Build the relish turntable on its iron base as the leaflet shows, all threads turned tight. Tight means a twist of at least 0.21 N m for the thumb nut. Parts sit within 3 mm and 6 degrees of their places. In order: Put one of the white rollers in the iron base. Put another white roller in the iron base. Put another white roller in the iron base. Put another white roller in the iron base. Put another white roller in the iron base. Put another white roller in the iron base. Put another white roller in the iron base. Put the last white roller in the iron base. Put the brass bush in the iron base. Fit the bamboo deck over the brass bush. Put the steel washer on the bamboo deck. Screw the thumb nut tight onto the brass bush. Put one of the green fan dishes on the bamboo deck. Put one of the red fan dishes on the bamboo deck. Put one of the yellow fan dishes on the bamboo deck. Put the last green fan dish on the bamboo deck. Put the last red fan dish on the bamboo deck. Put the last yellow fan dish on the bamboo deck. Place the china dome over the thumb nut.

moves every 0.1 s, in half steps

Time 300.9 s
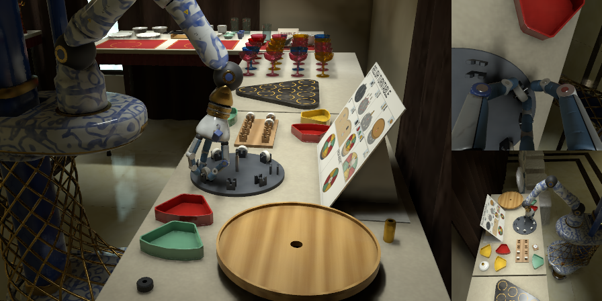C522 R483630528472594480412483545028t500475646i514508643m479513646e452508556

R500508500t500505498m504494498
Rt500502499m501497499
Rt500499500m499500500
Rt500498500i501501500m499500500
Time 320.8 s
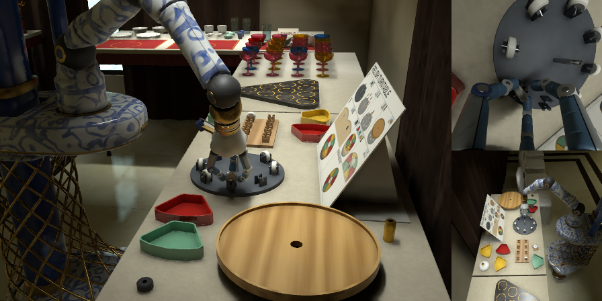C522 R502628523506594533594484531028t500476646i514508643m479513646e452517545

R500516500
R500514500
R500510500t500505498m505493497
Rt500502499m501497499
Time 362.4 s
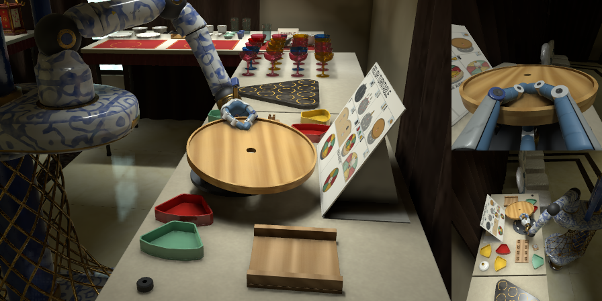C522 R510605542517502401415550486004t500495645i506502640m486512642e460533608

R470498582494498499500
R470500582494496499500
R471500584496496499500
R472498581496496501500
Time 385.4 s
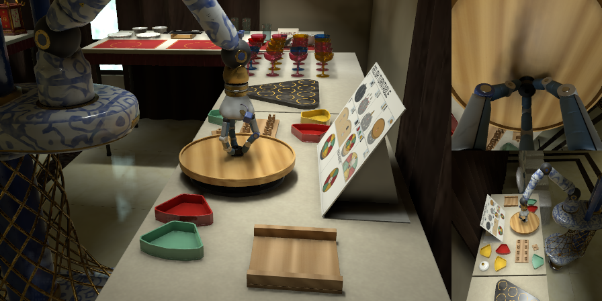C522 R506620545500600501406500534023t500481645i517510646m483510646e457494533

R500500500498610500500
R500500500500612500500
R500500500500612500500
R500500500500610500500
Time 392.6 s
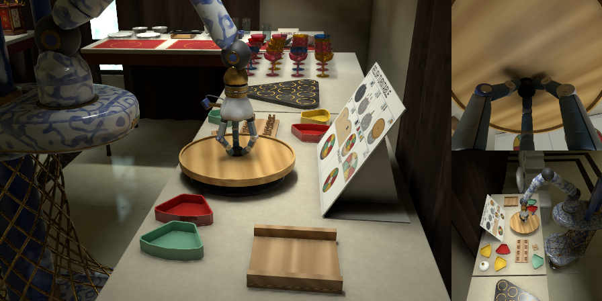C522 R506621545500600500589500545023t500481646i517509646m484510645e460492556

R500498500500610500500
R500498500500612500500
R500498500498612500500
R500498500498610500500
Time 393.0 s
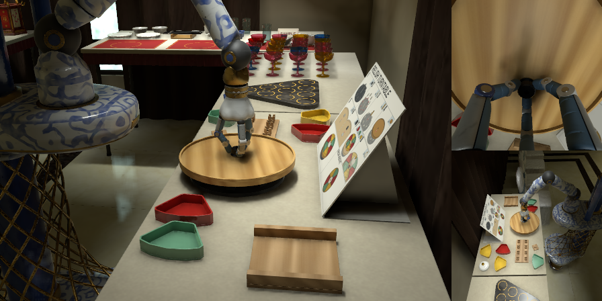C522 R506621545500600500593500464023t500480646i517510646m483510645e461494565

R500498498500610500500
R500498498500610500500
R500498500498610500500
R500498500498610500500
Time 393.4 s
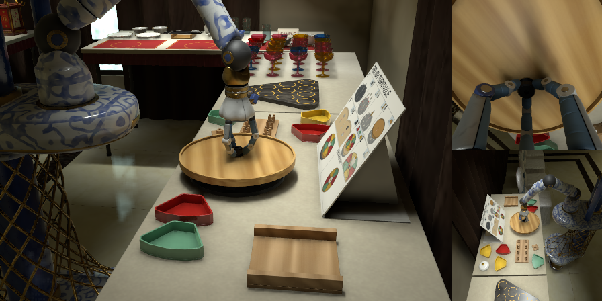C522 R507621545500600500536500407023t500480646i517510646m483510646e461497572

R500498500498610500500e501518544
R500498500498612500500
R500498500500612498500
R500498500500610498500
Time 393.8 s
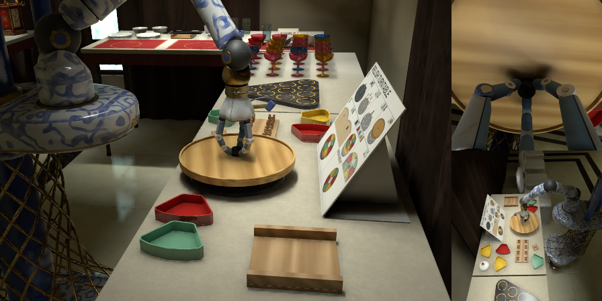C522 R507621545500600500455500411023t500481646i516510646m483510646e462501581

R500498500498610500500
R502498500498610500500e500528540
R502498500500610500500
R502498500500612500500i478486485m522486486
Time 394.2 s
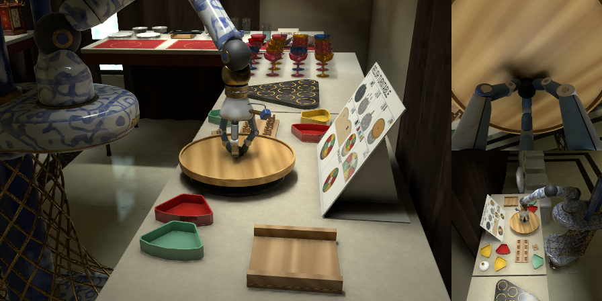C522 R507621545500600500407500463023t500481646i516510646m483510646e462506588

R502498500500612500500
R502498500498602500500e498526529
R502498498498564500500
R502498500500524500500
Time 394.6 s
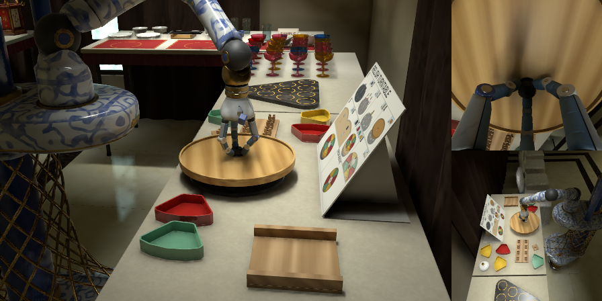C522 R507621545500600500409500541023t500481646i517510646m483511646e462511594

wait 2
Rt500513493i482489489m516488490
Rt500505498i493496497m506496497
Rt500499500i501500500m499500500
Rt500499500i501500500m499500500
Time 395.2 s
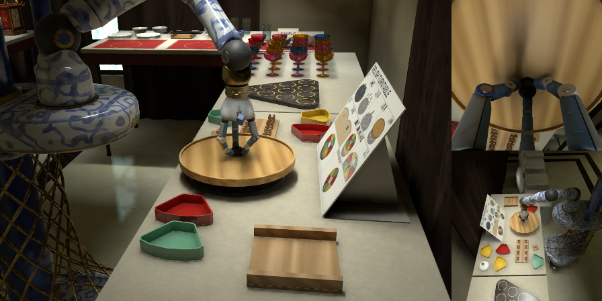C522 R507621545500600500410500543025t500481646i518511646m483512646e462511593

R500500498t500498500i501500500m498500500
Rt500497500i501500500m498500500
Rt500494500i504502500m495502500
Rt500493501i506503500m493503500
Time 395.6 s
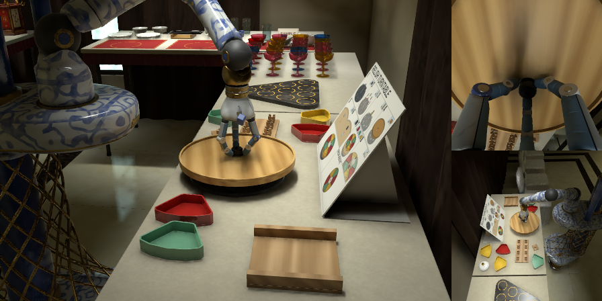C522 R507621545500600500410500543031t500477646i520512647m480513646e462511593

Ri505503500m495502500
hold
R500498500500492500500
R500498500500454500500t500499500
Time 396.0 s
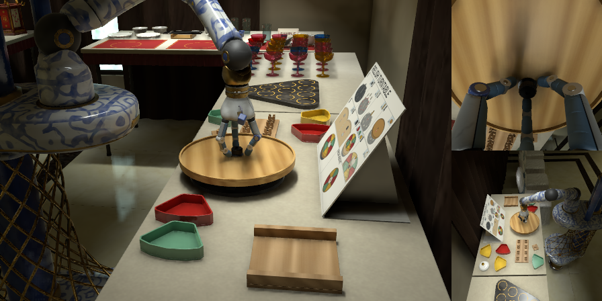C522 R507621545500600500409500540042t500472647i525515647m475515646e462510593

R500500500500414500500
R498500500500396500500
R498500500500392500500e498478476
R498500500500390500500
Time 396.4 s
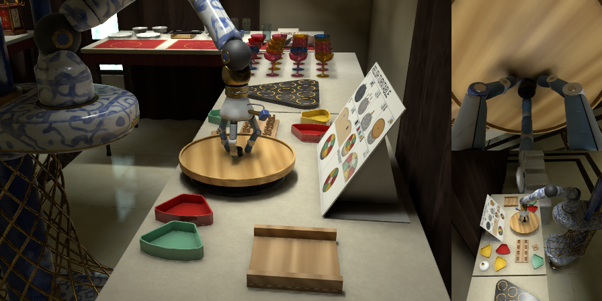C522 R507621545500600500408500461042t500471647i525515647m475515646e462506588

R500498500502390500500
R500498500502392500500
R500500500500392500500e500482472
R500500500500392500500
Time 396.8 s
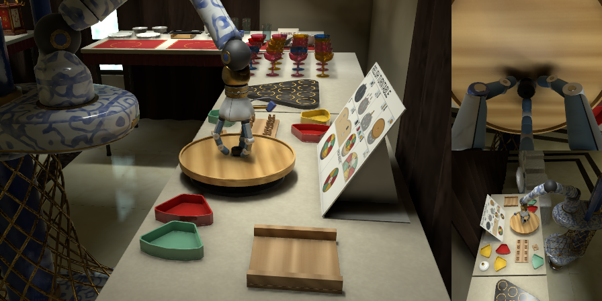C522 R507621545500600500456500410042t500471647i525515647m475515646e461501581

R500500500500392500500
R500498500502392500500
R500498500502392500500
R500500500500392500500
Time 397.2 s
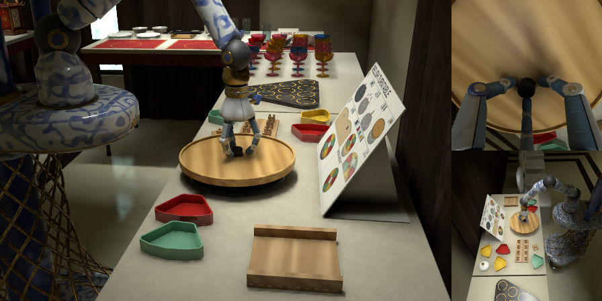C522 R507621545500600500545500411042t500471647i525515647m475515646e461497573

R498500500500392500500
R498498500500392502500e499490470
R500498498500392500500
R500500500502392500500
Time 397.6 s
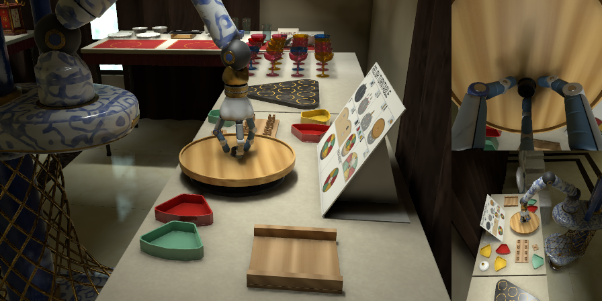C522 R506621545500600500596500472042t500471647i525515647m475515646e460494565

R500500500502392502500
R500500500500392500500
R500498500500392500500
R500498500500394500500
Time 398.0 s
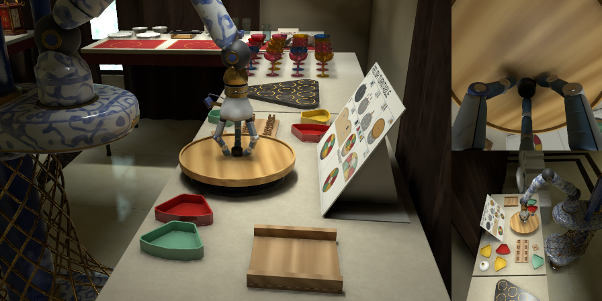C522 R506621545500600500586500551042t500471647i525515647m475515646e460492557

R500500500500394500500
R498500500502392500500e499498468
R498500500502392500500
R500500500500392500500
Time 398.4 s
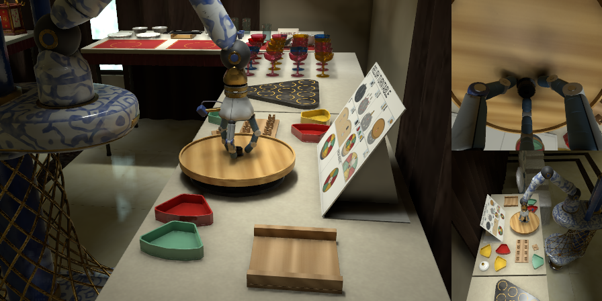C522 R506621545500600500532500595042t500471647i525515647m475515646e459492549

R500500500500400500500t500503500i498498500m502499500
R500500500500438500500t500509500i493496500m506496500
R500500500500478500500t500511500i490494500m509494500
Rt500503499i496498499m503498499
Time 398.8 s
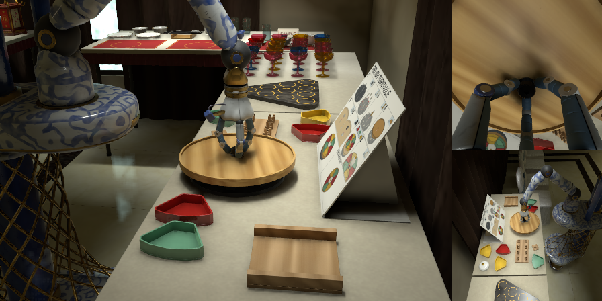C522 R506621545500600500484500599030t500478647i521512647m480512646e459492544

Rt500508496i489494495m511494495
Rt500515492i482489489m518490490
R500498500500508500500t500520490i476486485m523487486
R500498500500546500500i478487486
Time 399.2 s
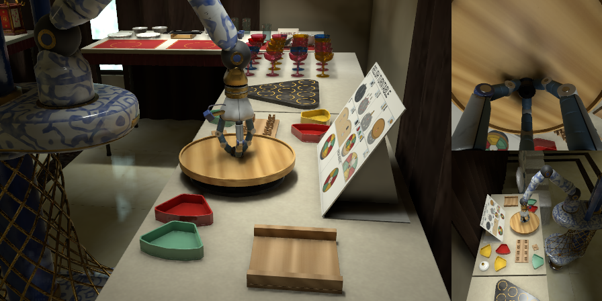C522 R506621545500600500486500599024t500480645i517510645m483510645e459492545

R500498500500588500500
R500498500500608500500m520487487
R500498500500612500500
R500498500498612500500
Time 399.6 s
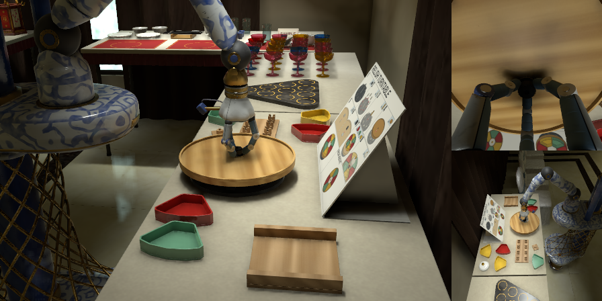C522 R506621545500600500565500576023t500481645i518509645m484510645e460492551

R500498500498610500500
R500498500500610500500
R500498500500612500500
R500498500500610500500e501508544
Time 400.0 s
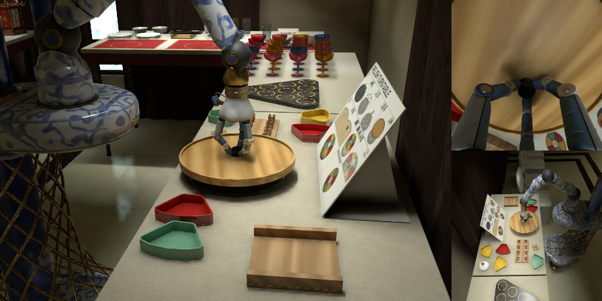C522 R506621545500600500600500503023t500480645i518509645m484510645e461493559

R500498500500610500500i477489487m519486488
R500498500498610500500
R500498500498610500500
R500498500500610500500
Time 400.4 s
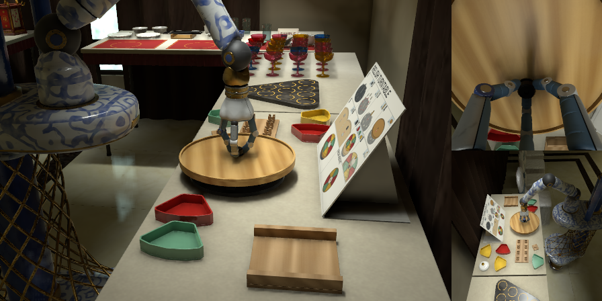C522 R506621545500600500570500428023t500480645i517510645m483510645e461495569

R500498500500610500500
R500498500498612500500
R500498500498612500500
R500498500498610500500
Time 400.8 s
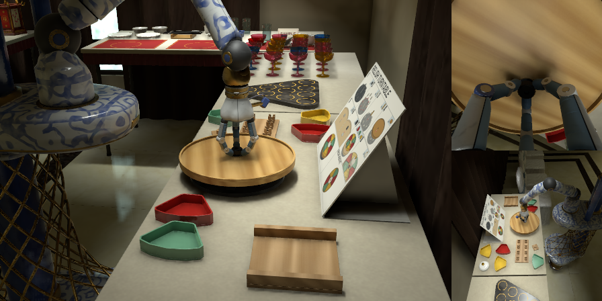C522 R507621545500600500493500400023t500481645i517510645m483509645e462499576

R502498500498610500500e501522542
R500498500498610498500i479487487m521486487
R500498500500610498500
R502498500500612500500
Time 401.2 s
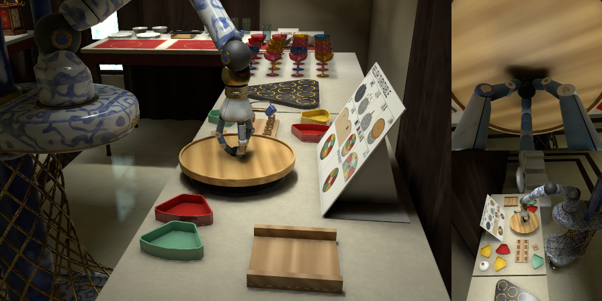C522 R507621545500600501422500438023t500481645i517510645m483510645e462503584

R502498500498612500500
R502498500498610500500e500528536
R502498500500610500500
R502498500500612500500
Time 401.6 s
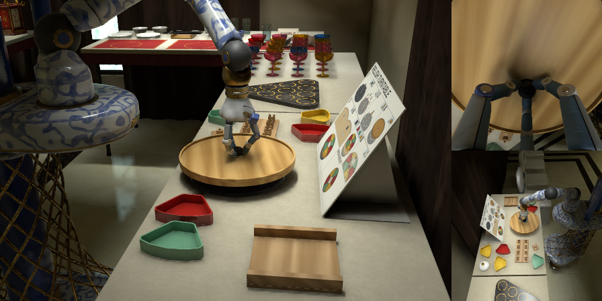C522 R507621545500600501401500516023t500481645i517510646m483510645e462509591

R502498500498604500500
R502498500498564500500
R502498500500524498500
hold
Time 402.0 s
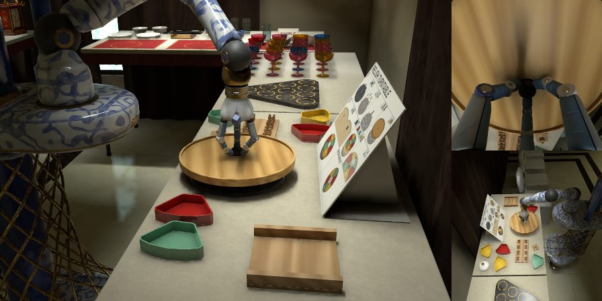C522 R507621545500600500416500554023t500481645i518510646m484511645e462511594

hold
Rt500513494i482490490m515488491
Rt500504498i494496497m505496497
Rt500499500i501500500m499500500
Rt500499500i501500500m499501500
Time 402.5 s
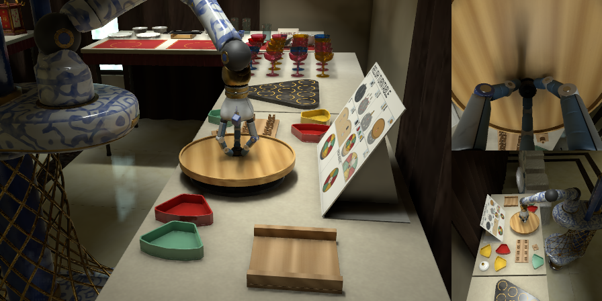C522 R507621545501600500416500554027t500480645i520511646m483512646e462511594

Rt500498500i501500500m498500500
Rt500497500i501500500m498500500
Rt500494500i504502499m495502500
Rt500494501i505503500m495502501
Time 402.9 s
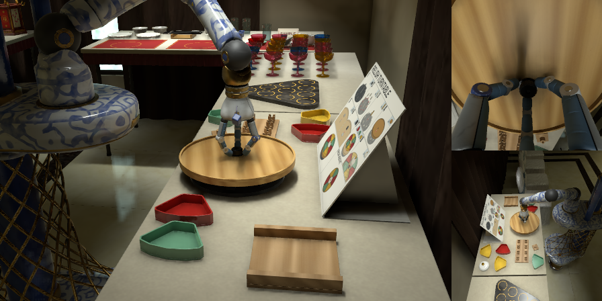C522 R507621545501600500415500553033t500476646i522512646m480513646e462511594

Rt500495501m495502501
Rt500497501
R498500498500492502500i500501500
R498500498500454502500t500499500e501496494
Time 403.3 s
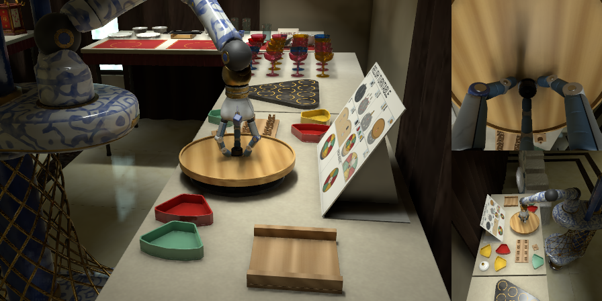C522 R507621545500600500412500547041t500472647i525514646m476514647e462511594

R500500500500412500500t500499500m499500500
R500500500500392500500
R500500500500390500500
R500500500502390500500e500478474
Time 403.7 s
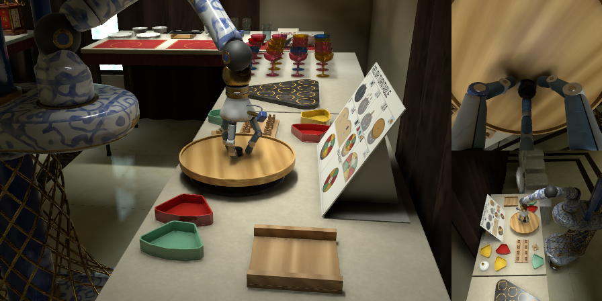C522 R507621545500600500404500471042t500471647i525515646m475514647e462507589

R498498500502390500500
R498498500500390500500
R500500500500388500500
R500500500502390500500
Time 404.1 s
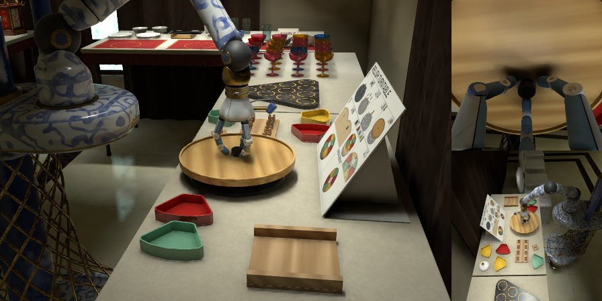C522 R507621545500600500458500409042t500471647i525515646m475514647e462502583

R500498500502390500500e499480466
R500498500500390500500
R500500500500390500500
R500500500502388500500
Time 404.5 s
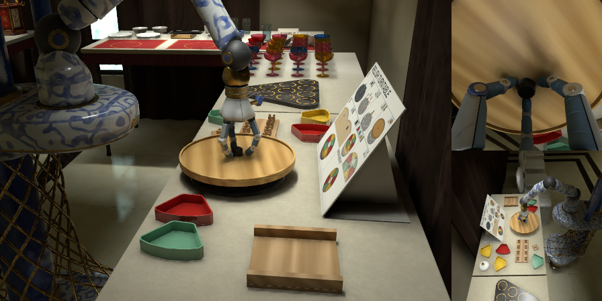C522 R507621545500600500539500408042t500471647i525515646m475514647e461498575

R500498498502388500500
R500498500500390500500
R498500500500390500500
R500500500500390500500
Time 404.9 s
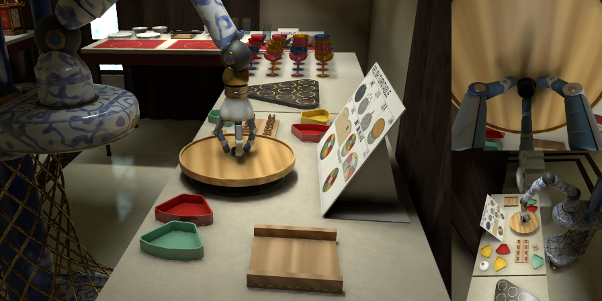C522 R506621545500600500594500467042t500471647i525515646m475514647e461494566

R500498500500390502500e499492468
R500500500500390502500
R500500500502390500500
R498500498502390500500
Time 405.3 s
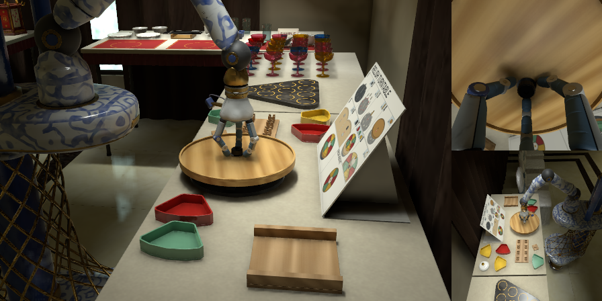C522 R506621545500600500588500548042t500471647i525515646m475514647e460493557

R498498498500390500500
R500498502500390500500
R500500500500392500500e497500468
R500500498500390500500
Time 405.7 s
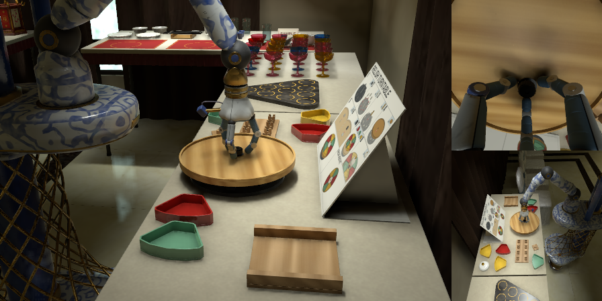C522 R506621545500600500524500597042t500471647i525515646m475514647e459492549

R500500500500398500500t500503500i498499500m502499500
R500500500500436500500t500508500i493496500m507496500
Rt500511500i490494500m510494500
Rt500503499i496497499m505498499
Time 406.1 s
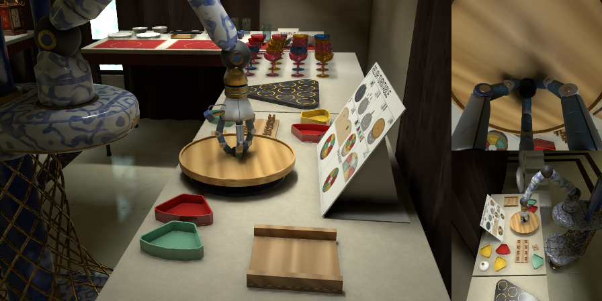C522 R506621545500600499485501599030t500478647i520512647m480511647e459492545

Rt500510496i488493494m513493494
Rt500516492i480488488m520489488
R500498500500508500500t500520490i476486485m524486484
R500498500500546500500m523487485
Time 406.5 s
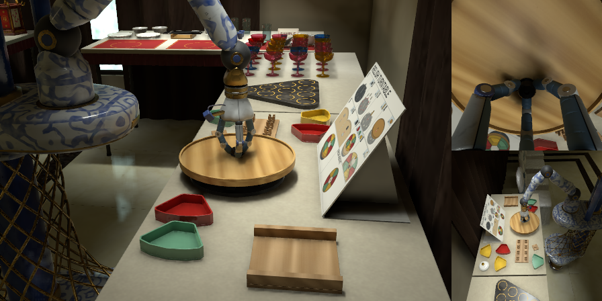C522 R506622545500600500488500599024t500480646i517510645m483510646e459493545

R500498500500588500500
R498498500500606500500t500518491m522486486
R500498500500610500500i477488486e503498542
R500498500500612500500
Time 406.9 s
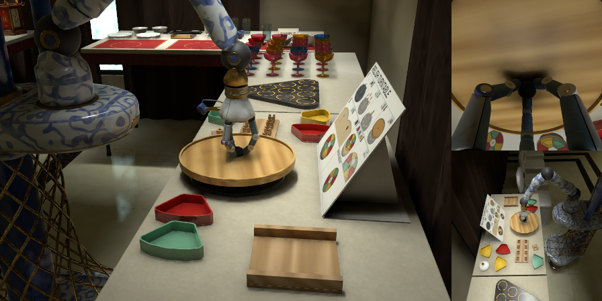C522 R506622545500600500566500576024t500481645i518509645m484510645e460492552

R500498500500612500500
R500498500500610500500
R500498500500610500500
R500498500498610500500i476489486m521485486
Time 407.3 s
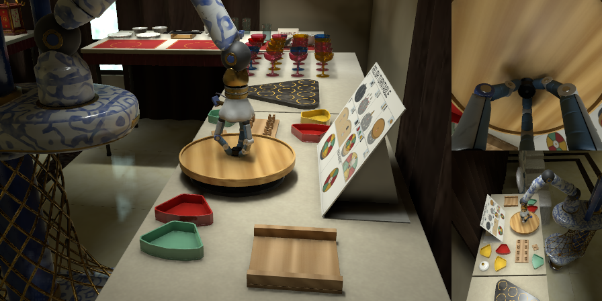C522 R506622545500600500600500502024t500481645i518509645m484510645e461493560

R500498500498610500500
R500498500500610500500
R500498500500610500500e501512544
R502498500498610500500
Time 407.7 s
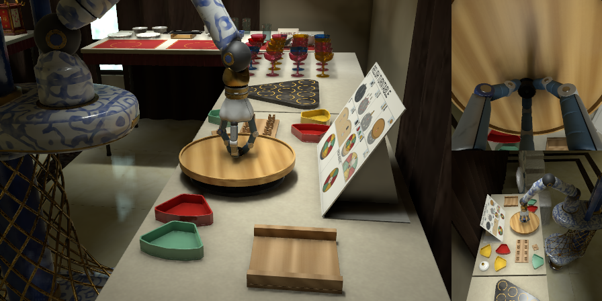C522 R506622545500600500569501427024t500481645i518510645m483510645e461496569

R502498500498612500500
R502498500498612498500
R502498500498610498500
R502498500498610500500
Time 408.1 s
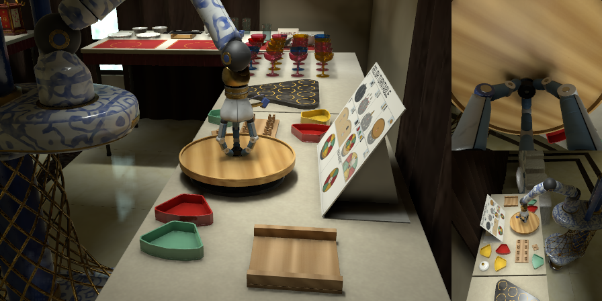C522 R507622545500600500492500400024t500481645i517510645m483510646e462499577

R502498500500610500500
R500498500500610500500
R500498498498610500500e500526540
R502498500498612500500
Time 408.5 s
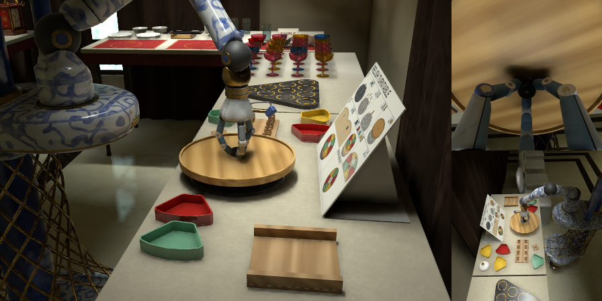C522 R507622545500600500421500439024t500481645i517510645m483510646e462504585

R502498500498612500500
R500500498498612500500
R500500498498610500500m522484485
R502498500500610500500
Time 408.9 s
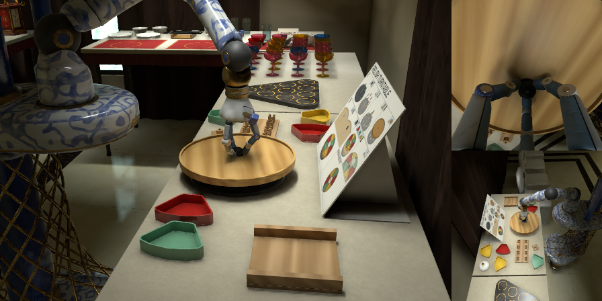C522 R507622545500600500402500517024t500481645i517510645m483510646e462509591

R502500500500604500500e500528526
R502500500498566500500
hold
hold
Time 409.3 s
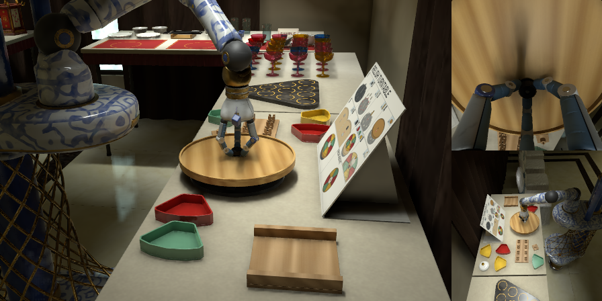C522 R507622545500600500416500554024t500481645i518510646m483511645e462513595

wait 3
Rt500509496i487494494m511491494
Rt500499500i499500500m501500500
Ri501500500m499500500
Rt500498500i501500500m498500500
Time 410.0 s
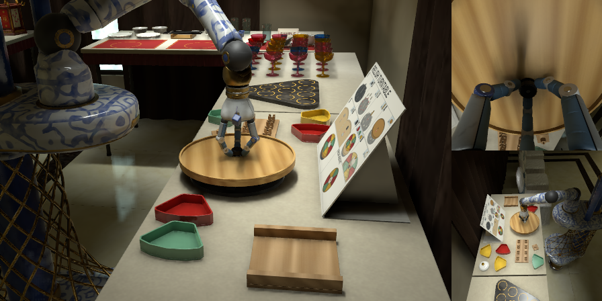C522 R507622545500600500416500554028t500480646i521512646m482512646e462513595

Rt500498500i501500500m498500500
R498500498t500497500i501500500m498501500
Rt500494500i504502499m495502500
Rt500494501i505503500m495502501
Rt500495501i504502500m495502500
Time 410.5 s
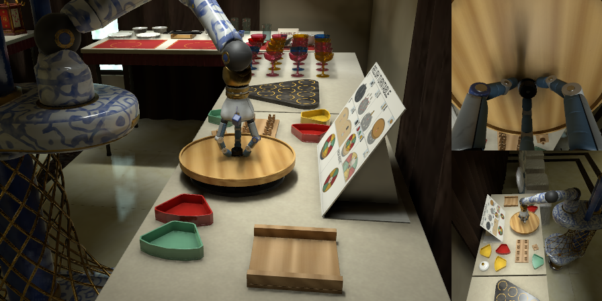C522 R507622545500600500416500554038t500474646i524514646m477514646e462513595

Rt500497501
R500500500500476500500m498501500
R500500500502434500500
R498500500502404500500
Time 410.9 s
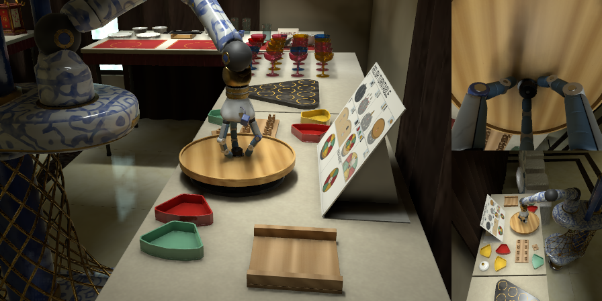C522 R507622545500600500403500524042t500472647i525514646m475515646e462511593

R498498500500394500500
R500498500500392500500e499478478
R500500500500392500500
R500500500500392500500
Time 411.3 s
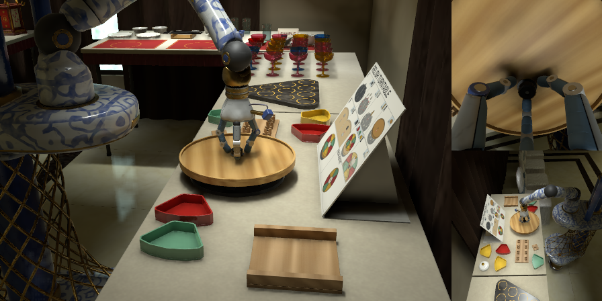C522 R507622545500600500416500446042t500472647i525514646m475515646e462506588

R498498500502394500500
R498500500502394500500
R500500500500392500500e500482472
R500498500500392500500
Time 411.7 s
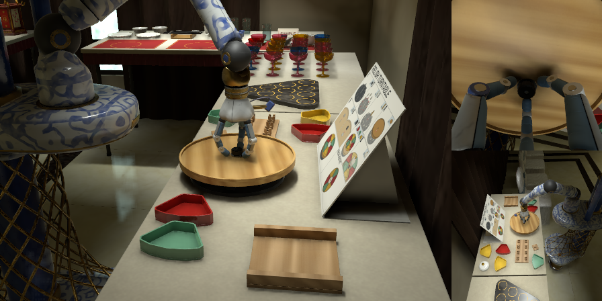C522 R507622545500600500481500402042t500472647i525514646m475515646e462501581

R500498500500394500500
R500498498502394502500
R500500500502392502500
R500500500500392500500
